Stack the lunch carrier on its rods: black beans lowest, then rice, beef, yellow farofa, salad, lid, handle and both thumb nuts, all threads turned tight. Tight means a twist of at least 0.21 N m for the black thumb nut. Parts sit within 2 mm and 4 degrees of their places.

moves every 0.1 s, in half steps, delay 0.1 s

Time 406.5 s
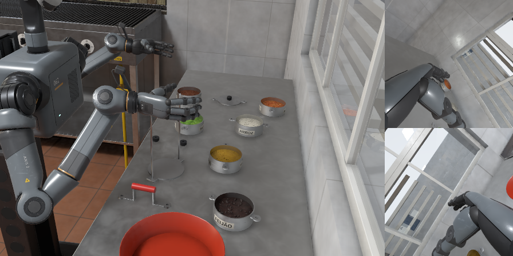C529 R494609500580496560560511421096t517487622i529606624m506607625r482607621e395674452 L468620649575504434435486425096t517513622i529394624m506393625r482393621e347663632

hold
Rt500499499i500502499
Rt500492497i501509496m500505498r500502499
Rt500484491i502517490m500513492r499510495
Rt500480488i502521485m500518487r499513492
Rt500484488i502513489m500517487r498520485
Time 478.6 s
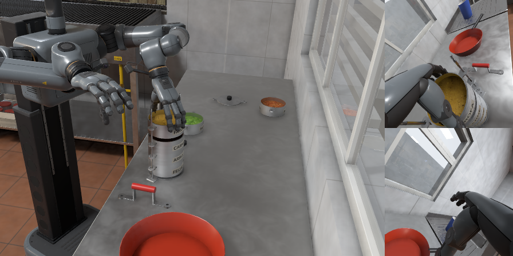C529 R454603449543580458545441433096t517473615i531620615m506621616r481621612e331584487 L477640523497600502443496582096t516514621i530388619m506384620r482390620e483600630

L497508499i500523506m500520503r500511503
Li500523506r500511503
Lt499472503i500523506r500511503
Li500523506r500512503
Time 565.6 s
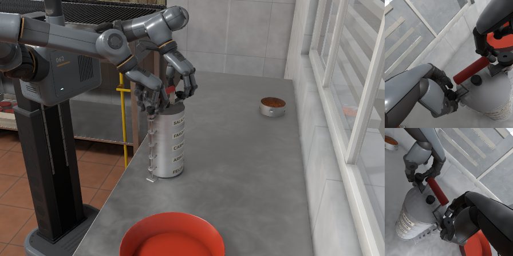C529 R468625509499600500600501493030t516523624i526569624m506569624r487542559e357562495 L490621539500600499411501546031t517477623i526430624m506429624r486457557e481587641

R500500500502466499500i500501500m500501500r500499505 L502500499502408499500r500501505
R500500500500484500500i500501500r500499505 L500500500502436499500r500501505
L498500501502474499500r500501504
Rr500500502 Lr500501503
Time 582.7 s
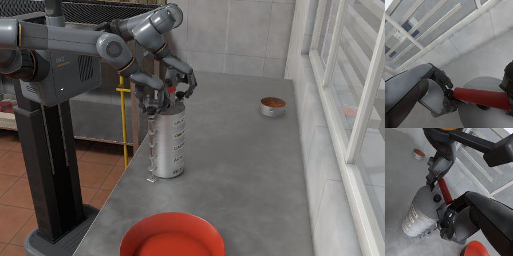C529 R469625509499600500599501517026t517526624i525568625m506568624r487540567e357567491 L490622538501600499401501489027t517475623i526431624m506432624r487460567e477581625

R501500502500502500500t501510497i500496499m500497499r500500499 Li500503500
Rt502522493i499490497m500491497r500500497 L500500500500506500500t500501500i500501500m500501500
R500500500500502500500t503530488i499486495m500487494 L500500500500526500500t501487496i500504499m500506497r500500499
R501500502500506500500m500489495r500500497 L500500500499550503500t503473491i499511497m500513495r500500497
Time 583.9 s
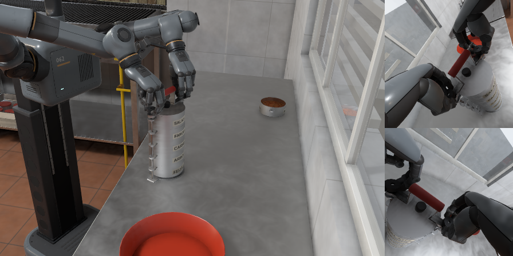C529 R469625509500600501574501433019t516529623i525565624m506565624r487541558e364556501 L490622539501600500455501590019t517470623i525435624m506435624r487460560e482593648

R501500497498560501500t503514496m500495498r500501499 L501500497500514500500t501486496i500505499m500508497
R501500497498526501500t503514496i500494498m500496498r500501499 Lt500490497i500504499m500506498r500499498
Rr500501499 Lt500488497m500507498r500499499
Rt502516495i499493498m500494498 L499500498r500499499
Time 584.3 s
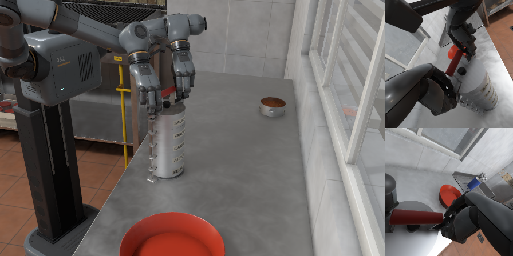C529 R469625509499600500537500407020t517529623i525565624m506565624r487542557e374552508 L490622539500600499470501595020t517471623i525435624m506435624r487459557e483595649

R501500497500500500500i499492498 Lt501489497m500506498r500499499
Rt501507498i500497499m500497499 Lt500495499i500502500m500503499r500499500
R501500497500498500500t500499500i500501500m500501500e498496504 L499500498502498499500t500501500i500499500m500499500r500501500
R500500500500480500500t500499500e484498494
R500500500500456500500t500499500i500502500m500502500 L500500500500498500500t500501500i500498500m500498500
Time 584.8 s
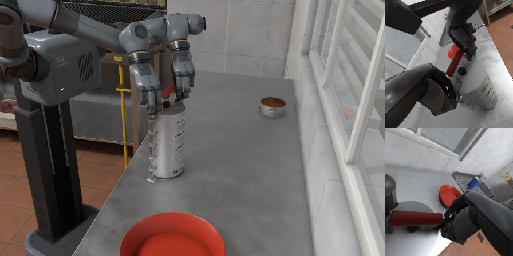C529 R469625509500600499539500408023t516527623i525566624m506565624r486543556e374552509 L490622539501600500469501595022t517473623i525434624m506434625r487458557e483595649

R499500498501430502500t500499500i500503500m500503500 L500500500500482500500t500502500i500497500m500498500
R497500499501410502500t500497500i500504500m500504500e436532449 L501500497500456500500t500503500i500496500m500496500
R497500499502402499500t500497500i500502500m500502500 L498500497500434500500t500503500r500500501
R497500499502402499500 L498500497500418500500r500501504
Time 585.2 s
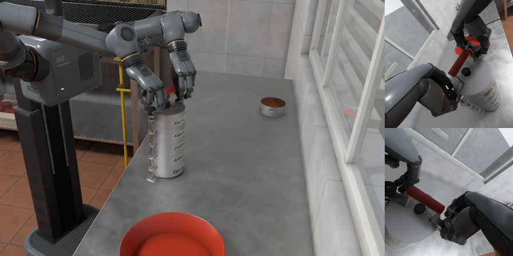C529 R469625509499600500583501444029t517524623i526569624m506569624r486543556e364556501 L490622539500600499448501585028t517475623i526431624m506431625r487459556e482592648

R497500499502410499500m500501500r500498504e467534469 L502500499502406499500t500502500r500501505
R499500498502420499500i500501500r500499505 L503500501502400499500r500501506
R500498500502438499500r500500506 L503500501500400500500i500499500r500500506
R500500500502466499500r500499506 L502500499500408500500
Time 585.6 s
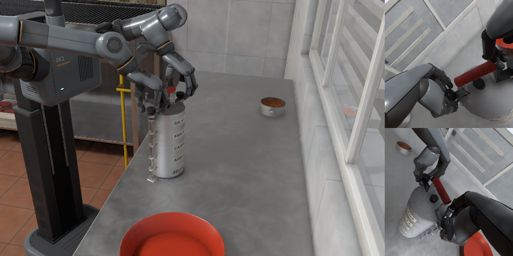C529 R469625509499600500600501505031t517523623i526570624m506570624r487541560e357564493 L490622539500600499405501530031t517477623i526430624m506429625r487460563e480584637

R500500500500484500500 L500498500502432499500
Rr500499503 L498498501502468499500r500500501
Lr500500501
Rr500500501
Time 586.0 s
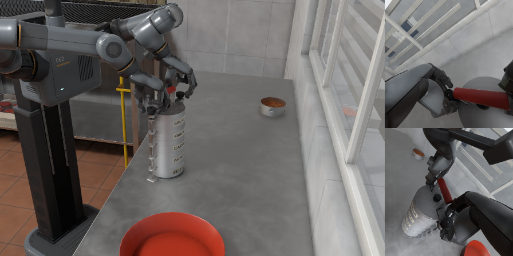C529 R469625509499600500599501517031t517523623i526571624m506570624r487540566e357566491 L490622538501600499401500490032t517478623i526429624m506429625r487460566e477581625

L501500502
hold
Rt500502500i500499500m500499500 Lt500498500i500501500m500503500
Rt500505500i500497500m500496500 Lt500495500i500504500m500505500
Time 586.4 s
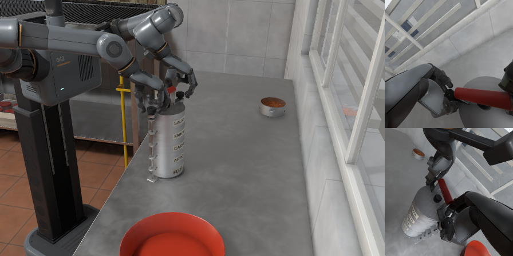C529 R469625509499600500599501516031t517523623i526571624m506570624r487540566e357566491 L490622538501600499401500490032t517478623i526429624m506429625r487460567e477581625

Lm500505500
R501500502500502500500t500504500i500497500m500496500 L501500502500502500500t500496500i500504500m500504500
Rt500499500i500497500 Lt500501500i500504500m500501500
R500500500500502500500t501505499i500499500 L500500500t501487497i500505499m500507497r500500499
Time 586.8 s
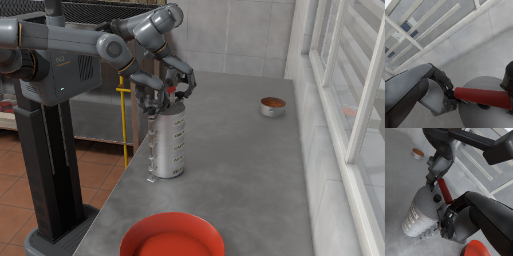C529 R469625509499600500599501515024t516526624i525567624m506566624r487540566e357566491 L490622538501600499400500491024t517474624i525433624m506434625r487460567e477581625

Rt502521494i499492498m500492497r500500498 L500500500500506500500t503473490i499511496m500513494r500500497
Rt504532488i499487496m500487495r500500497 L498500501500526500500t504465485i499514495m500517492
R501498502500506500500t504533486i499486495m500485493r500500497 L500500500500550500500t503469487m500516493r500500497
R503498501500526500500t503531487i499485495r500500497e498484511 L501500502500576500500t502475491i499511497m500514494r500500497
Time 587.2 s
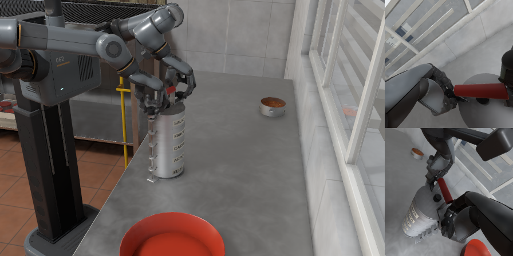C529 R468626509499600500599501514019t517530623i525566624m506565624r487540564e357566492 L490622538501600499400501505018t518470623i525436624m506435624r487460564e478581628

R503498501500548500500i499484495m500484494r500500497 L501500502500594500500t501481494i499507498m500512496r500500497
R503498501498568501500t504527490i499486496m500486495r500500497 L499500503498596501500t501482494m500510496r500500497
R504500499498582501500t504523492i499489497m500489496r500500497 L501500502498592501500t500483495i500506498r500500497
R503500498500592500500t504519494i499492498m500491497e537458540 L500500500500584500500t500484495m500510496
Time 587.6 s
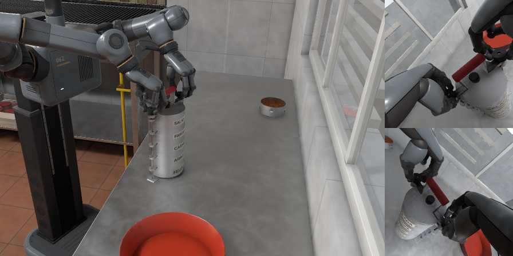C529 R469625509499600500596501473019t515530623i525565624m506565624r487540560e358562495 L490622539501600500426501567019t518471623i525435624m506435625r487460560e481586642

R503500498500600500500t503514496i500495499m500493498r500501497 L502500499501576502500t500485496r500499498
R503500498500600500500t503511497i500496499m500495498 L502500499499556503500i500506499
R502500496500592500500t502508498i500497499m500496498e569470555 L502500499498530501500t501482494r500499499
R501500497500562500500t502508498i500498499r500501499 L502500499498512501500i500507498r500499499
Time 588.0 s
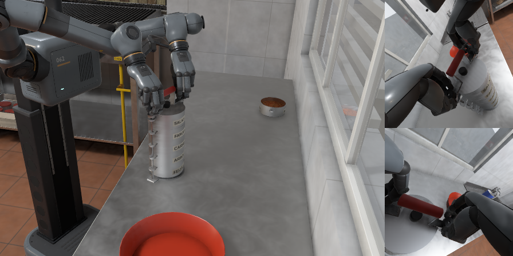C529 R469625509499600500554501416020t516529623i525565624m506565624r487541557e368553504 L490622539501600500467500594020t517472623i525435624m506435624r487459558e483594648

R500500500498526501500t502511497i500497499 L500500500500504500500
Rt502516496i500494499m500493498r500501500 Lt500483495r500499499
R499500498t503519494i499492498m500491497 Lt500482495m500510496
Rt502519494 Lt500483495
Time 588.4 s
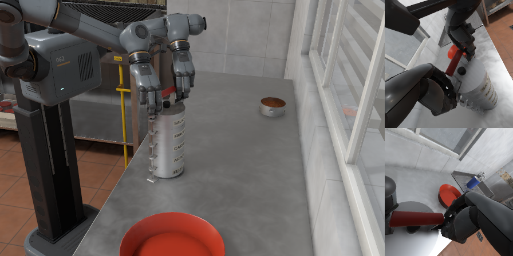C529 R469625509499600499536500407020t516529623i525565624m506565624r486542557e375551510 L490622539501600500470501595019t517471623i525435624m506435624r486457557e483595649

Rt501508498i500497499m500497499 Lt500492498i500503499m500504498
R499500498502498499500t500499500i500501500m500501500 Lt501500500i500499500m500499500
R499500498502480499500t500499500i500502500m500502500 L499500498500498500500t500501500i500499500
R499500498500456500500t500498500i500502500m500502500 Lt500501500i500498500m500498500
R499500498500430500500t500498500i500502500m500503500 L499500498500480500500t500502500i500498500m500498500
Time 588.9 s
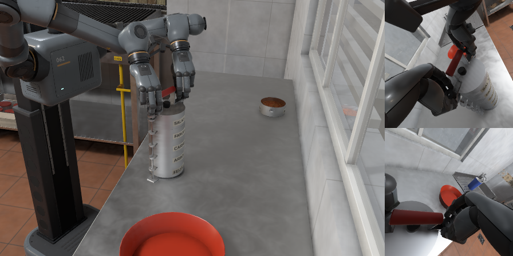C529 R469625509500600500542500409023t516527623i525566624m506566624r486543557e373551508 L490622539501600499469501595023t518473623i525434624m506434624r486457556e483595649

R497500499501408502500t500497500i500503500m500503500e436530452 L501500497500456500500t500503500i500497500m500497500
R497500499500400500500i500502500 L499500498500434500500
R497500499502402499500t500498500m500502500r500499503 L499500498500416500500i500499500m500498500r500501501
R498500501502410499500i500501500r500498506 L501498497502406499500t499501500i500499500m500498500r500501504
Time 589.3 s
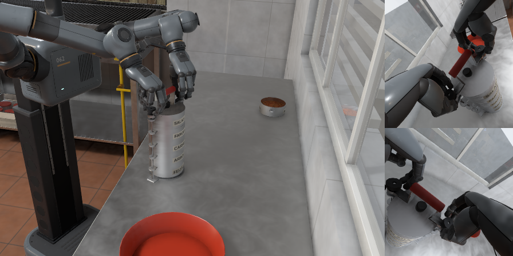C529 R469625509499600500588501452029t517524624i526569624m506569624r486543557e361558499 L490622539500600499442501581028t518476623i526431624m506431625r486457556e482590647

R500500500502418499500i500502500r500498506e486530476 L502500499502400499500r500502506
R502500499502438499500r500499505 L502500499500400500500t499501500i500498501r500502506
R501498502502464499500r500500504 L503500501500406500500r500501505
R499500503500484500500r500500503 L501500502502430499500r500500504
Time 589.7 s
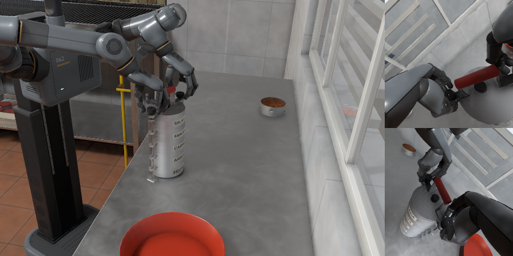C529 R469625509499600500600501509031t517523623i526571624m506571624r487540564e357565493 L490622538500600498402500521031t517477623i526430624m506429625r487460562e479582633

R498500501500494500500 L498498501502468499500
L498498501502492499500
Lr500500501
hold
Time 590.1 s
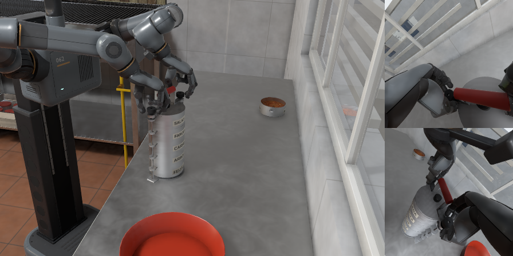C529 R469625509499600500599501517032t517523623i526571624m506571624r487540566e357566492 L490622538501600499401501489032t517477623i526429625m506429625r487460566e477581625

hold
Rt500503500i500498500m500498500 L500500500500502500500t500498500i500504500m500503500
R500500500500502500500t500505500i500496500m500495500 Lt500495500i499506500m500505500
Li499506500m500505500
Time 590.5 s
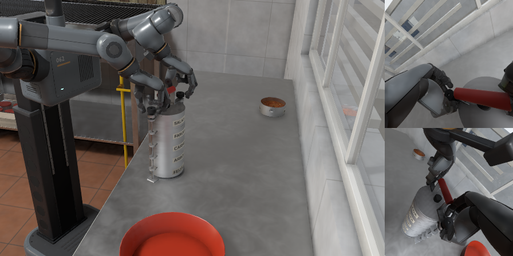C529 R469625509499600500599501517031t517523623i526571624m506570624r487540566e357566492 L490622538501600499401501489031t517477623i526430625m506430625r487460567e477581625

Rt500504500i500496500m500496500 L500500500500502500500t500496500m500504500
R500500500500502500500i500499500m500499500 L500502500t500497499i500503499m500501499
Rt502514496i500495499m500494498r500500498 L500502500500506500500t501486496i499508497m500506497r500500498
R500500500500502500500t503523492i499491497m500490495r500500497 L500500500500526500500t503476492i499512496m500510496r500500497
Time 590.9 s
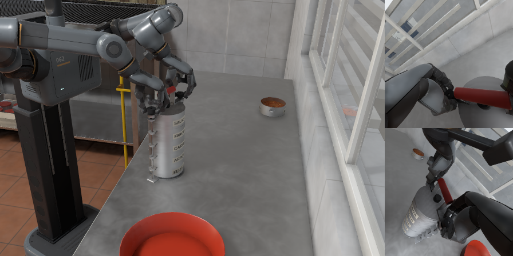C529 R469625509499600500599501516023t516527624i525567624m506566625r487540566e357566492 L490622538501600499400501491022t517473623i525435625m506434625r487460567e477581625

R501500502500506500500i499491497r500500497 L500500500500550500500t503475491i499513496m500511496r500500497
R503498501500524500500i499490497m500489496r500500497 L499500503499576503500t503474490i499514495m500513495r500500497
R503498501500548500500t502519494r500500497 L499500503499594503500t503475491m500512495r500500497
R503498501500568500500m500490497r500500497e506464527 L500498500500594500500t503477492i499513496m500511496r500500497
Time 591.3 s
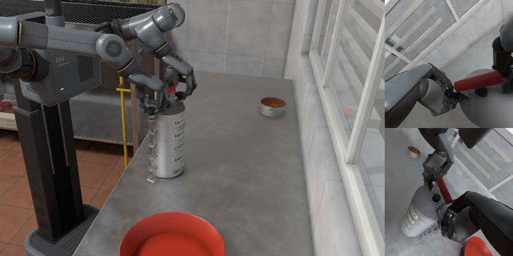C529 R469626509499600501600501507019t517530623i525565624m506565624r487540563e357565493 L490622538501600500404501526019t517471623i525436624m506435624r487460563e479583634

R503498501498580501500t502522493m500490496r500500497 L500498500500588500500t502479493i499512496m500510496r500500497
R503500501498590501500 L501500502498584501500t502482494i499510497m500508497r500500497
R503500498500598500500t502523492i499490497m500489495r500501498e551460547 L501500502498576501500t502484496i499509498m500507498
R503498498499600498500t502521493i499491498m500490496r500501498 L500498500498558501500t502486496i499508498m500506498r500499498
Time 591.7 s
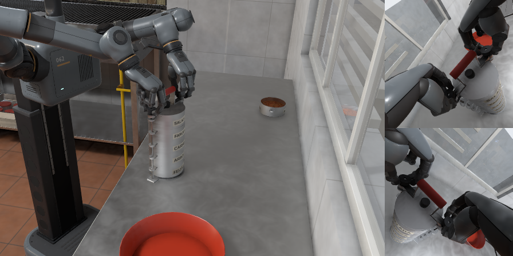C529 R469626509499600500587501451019t516529623i525565624m506565624r487540559e361557499 L490622539501600500443500582019t517471623i525436624m506435624r487460559e482590647

R503498498500594500500t502520494i499492498m500491497 L500500500498534501500t501487497i499508498
R502498499500566500500t503519494r500501499e552480542 L502500499500514500500t501489497i499507498m500505498r500499499
R499500498498530501500t503518495i499493498m500491497 Lt500491498i500506499m500504499r500499499
Rt503516495i500494498m500492497r500501499 Lt500491498r500499499
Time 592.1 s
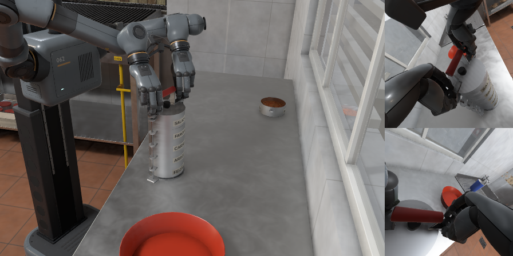C529 R469625508500600500539500408019t516529623i525565624m506565624r487542557e374551510 L490622539501600499469501595020t517472623i525436625m506435624r487459557e483595649

Rt502514496i500495499m500493498 L499500498500500500500r500499499
Rt501513497i500496499m500495498 Lt500492498i500505498m500503499
Rt500506499i500498500m500497499 L500500500t500496499i500502499m500501499
R500500500502498499500t499500500i500499500m500500499 Lt500499500i500499500m500499500
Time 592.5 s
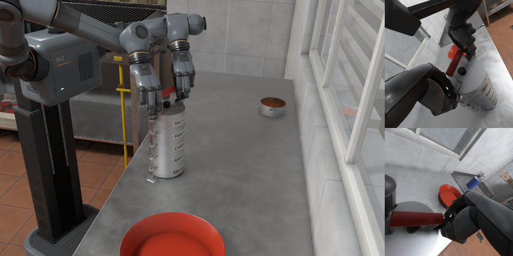C529 R469625508499600499536500407020t516528623i525565624m506565624r486543556e375550511 L490622539501600499469501595020t517472623i525436625m506435624r486457556e483595649

R500500500502482499500t500499500i500501500m500501500 Lt500501500i500499500m500499500r500501501
R500500500501458502500t500499500i500502500m500502500 L500500500500498500500t500502500i500498500m500498500
R500500500501432502500t500498500i500502500m500502500e449518460 L500500500500482500500t500502500i500498500m500498500
R498500501500410500500t500497500i500503500m500503500 L499500498500458500500t500503500i500497500m500497500
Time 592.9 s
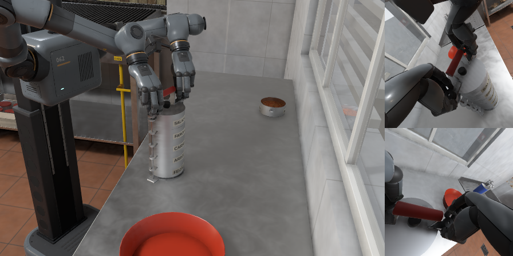C529 R470625509499600500556501417024t516526624i525567624m506567625r486543556e371551507 L490622539501600499467501594025t517474624i525434625m506433624r487458557e483595649

R496500501500402500500t500496500m500504500 L499500498501436502500t500503500i501495500m500496500r500501504
R494500499502402499500r500499501e449540457 L498500497502418499500r500501505
R498500497502408499500t500499500i500501500r500499505 L501500497502406499500i500498500r500501506
R502498499502418499500i500501500r500499505 L502498499500400500500r500501505
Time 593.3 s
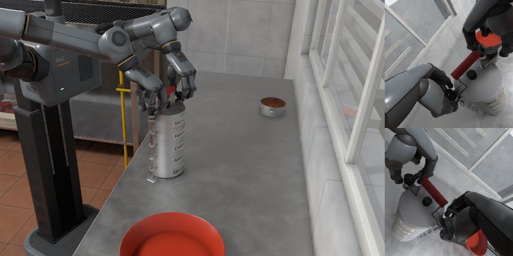C529 R469626509499600500597501475031t516522624i526569624m506571624r487542557e359559497 L490622539500600500424501565032t517477624i526429625m506429624r487459561e482588645

R501500502502436499500i500501500r500499505 L502498499500400500500r500500504
R500500500502462499500i500501500r500499505 L502500499502406499500
R500500500500482500500i500501500r500499505 L500500500502426499500
R498500501500492500500 L498500501502464499500r500500501
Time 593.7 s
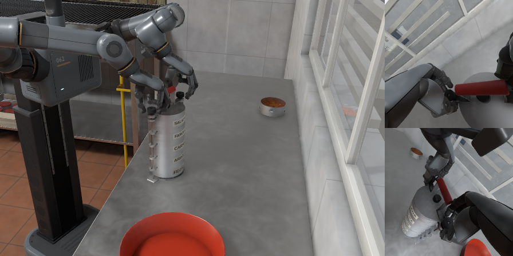C529 R469625509499600500599501515032t516522624i526570624m506571625r487540564e357565492 L490622538500600499400500499032t517477624i526429625m506429624r487460566e478582629

R499500503500498500500
L501500504500500500500
hold
hold
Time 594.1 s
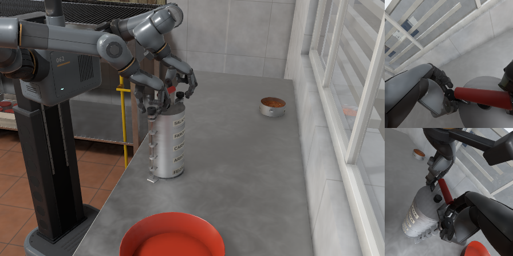C529 R469625509499600500599501517032t516522624i526571624m506571625r487540566e357566492 L490622539501600499401500489032t517477624i526429625m506429624r487460567e477581625

Rt500503500i500498500m500498500 Lt500498500i500503500m500502500
R499500498500502500500t500506500i500496500m500495500 Lt500495500i499506500m500505500
Ri500496500 Li499506500
Rt500504500i500496500m500496500 L500500500500502500500t500496500m500505500
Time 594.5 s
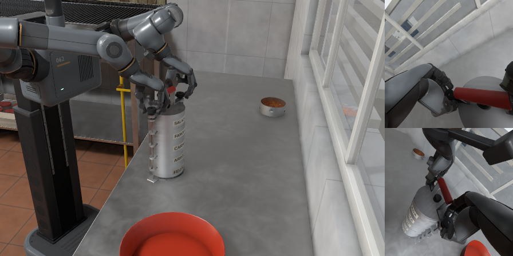C529 R469626509499600500599501516026t516526624i525568625m506568625r487540566e357566492 L490622538501600499401500490026t517475624i525433625m506432624r487460567e477581625

R501498502500502500500t501508498i500497499m500497499r500500499 Lt500493499i500504499m500502499
Rt502520493i499492497m500492496r500500497e501492504 L500500500500506500500t501481494i499510497m500507497r500500497
R500500500t504528489i499488496m500488494 L500500500500526500500t503473490i499514495m500511495
R503498501500504500500t503526490i499489497m500489495r500500497 L501500502500550500500t502477492i499512496m500510496r500500497
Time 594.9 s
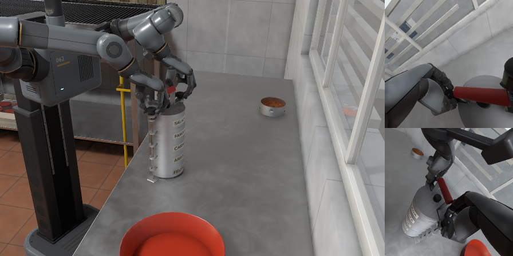C529 R469626509499600500599501515020t517529623i525566624m506565624r487540565e357565492 L490622538501600499400501495020t517471623i525436625m506434624r487460565e477581626

R503498501500526500500t503527489i499488496m500488495r500500497 L502498503500574500500i499512496m500512496r500500497
R503498501500548500500i499487496r500500497 L501498502500594500500t502477492i499513496r500500497
R503498501498566501500t503525490i499488496r500500497 L501498504498596501500t502479493i499511497m500511496r500500497
R503498501498580501500t503523492i499489497m500489496r500500497e519460535 L501500504498590501500t502482494i499509497m500508497r500500497
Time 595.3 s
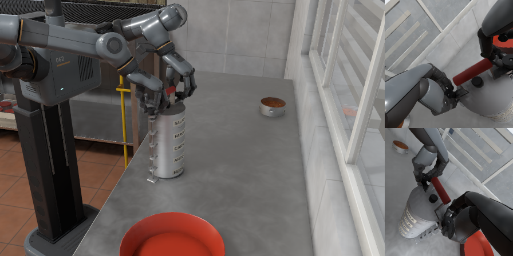C529 R469626509499600501599501490019t516530623i525566624m506565624r487540561e357563494 L490622538501600500414501552019t517471623i525436624m506435624r487460561e480584638

R503498501500592500500t503522492i499490497m500490496 L501500502498584501500t501485496i499508498m500507498
R503498498500600500500t503520493i499491498m500491497r500501498 L503500501498578501500t500488497i499507498m500506498r500499498
R503498498500600500500t503518494i499492498m500491497e565460557 L503498501498558501500t500489497i500506498m500505498r500499498
R502498499500592500500t503517495m500492497r500501499 L503500501500534500500t500490497m500504498
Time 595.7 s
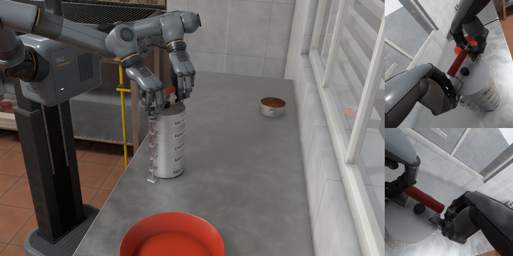C529 R469626509499600501569501428019t516530623i525565624m506566624r487541558e364554502 L490622539501600500459501591020t518472623i525436625m506435624r487459558e482592648

R501498497498566501500t503516495i500493498m500493497r500501499 L502500499500516500500t500491498i500505499r500499499
R499498498498530501500t503515495i500494498r500501499 Li500506499
Rr500501499 Lt500486496i499508498m500506498
R499498498t503517495i500493498 Lt500485496i499509498m500507498r500499500
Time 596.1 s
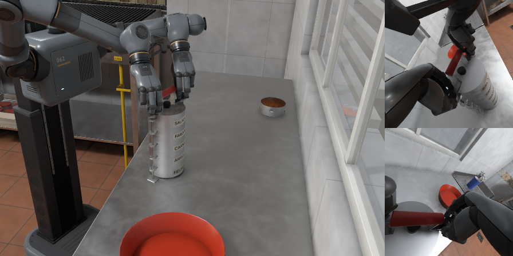C529 R469625508499600500537500407020t516529623i525565624m506565624r487542557e375550511 L490622539501600500470501595020t518472623i525435625m506435624r487458557e483595649

Rt503521493i499492497m500491496 Lt500486496i499507498m500506498
Rt501510497i500496499m500496498 Lt500493498i500503499m500503499
Rt500499500i500501500m500501500 Lt500501500i500499500m500499500r500501500
R499498498502482499500t500499500 L500500500500498500500t500501500i500499500
R500498500502456499500t500499500i500502500m500502500e464506476 Lt500501500i500498500m500498500
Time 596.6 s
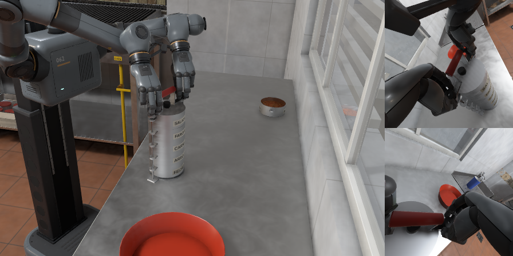C529 R470625508499600499538500408023t516527623i525566624m506566624r486542556e375550511 L490622539501600500469501595022t518474624i525435625m506434624r486458557e483595649

R497500499500432500500t500499500i500503500m500502500 L500500500500484500500t500502500i500498500m500498500
R497502499500410500500t500498500m500503500 L500500500500458500500t500503500i500497500m500496500
R497502499503400501500i500501500e439540445 L499500498500434500500t500504500i500496500m500497500
R497502499503402501500t500498500r500499501 L498498497500418500500t500502500
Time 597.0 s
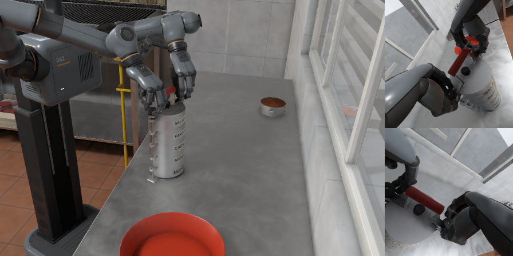C529 R469625509499600500582501442027t516525623i526569624m506569624r486543556e364554503 L490622539500600499449501586028t518476624i525432625m506431624r487458557e482592648

R498500501502408499500i500501500m500501500r500499505e467554452 L498498497502408499500i500497500r500501504
R500500500501418497500i500502501m500501501r500499505 L502500499502400499500t499500500i500499500m500499500r500502506
R499502498502436499500t501499500m500501501r500499505 L503500498500400500500r500502506
R500500500502460499500r500499505 L502500499500404500500r500500505
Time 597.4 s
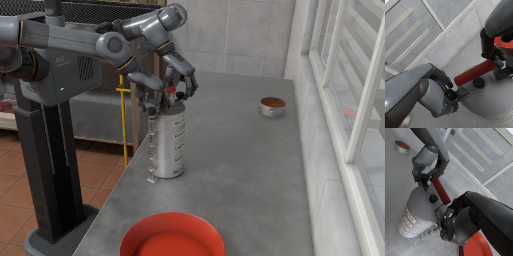C529 R469625508499600500600501504030t516524623i526570624m506570624r487541561e357564493 L490622538500600499405501531032t517478624i526429625m506430624r487460561e480584638

R501500502500482500500m500501500r500499505 L500500500502426499500r500500504
R499500503500494500500 L499498503502464499500
hold
L499500503
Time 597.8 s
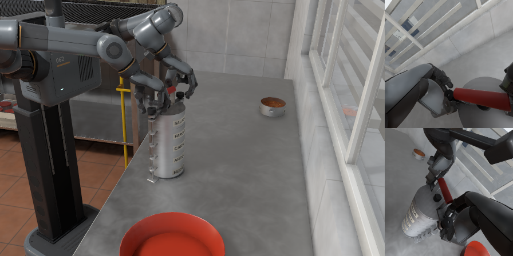C529 R469626508500600500598500517032t517523623i526571625m506571625r487540566e357567491 L490622538501600499401501488032t517478624i526429625m506429624r487460566e477581625

hold
hold
Rt500501500i500497500m500498500 Lt500498500i500503500m500502500
Rt500504500i500495500m500495500 Lt500495500i499506500m500504500
